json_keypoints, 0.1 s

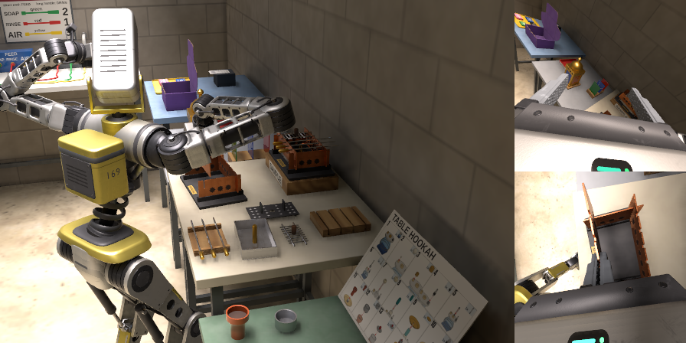R 339 -23 1000, 24 40 -89, 85 -52 0, 3. L 253 277 1300, 97 -4 -23, 3 -96 29, 110. Base. Camera -925 -1250 1705, 72 56 -41, 61 -79 -1
{"right": {"points": [309.9, -71.0, 1106.1, 329.1, -17.4, 999.8, 348.6, -29.3, 999.8]}, "left": {"points": [136.4, 282.5, 1327.7, 254.6, 215.1, 1318.5, 251.3, 339.5, 1281.0]}, "base": [0.0, 0.0, 0.000]}

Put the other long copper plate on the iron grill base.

{"right": {"points": [306.5, -56.2, 1096.5, 327.1, -2.8, 990.5, 344.2, -13.3, 990.4]}, "left": {"points": [136.2, 282.3, 1327.8, 254.3, 214.7, 1318.7, 251.1, 339.1, 1281.2]}, "base": [-0.2, 0.0, 0.000]}
